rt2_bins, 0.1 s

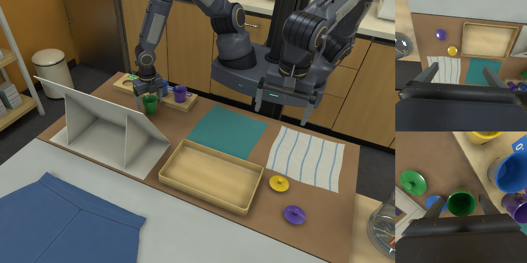R 358 -404 47, 0 -1 -100, -87 49 0, 86. L 532 130 329, 0 0 -100, 0 -100 0, 110. Base. Camera 1170 180 822, -66 -30 -69, -43 90 3

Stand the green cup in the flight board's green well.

0 128 128 128 128 128 128 123 128 128 128 128 128 128 0 128 128 128
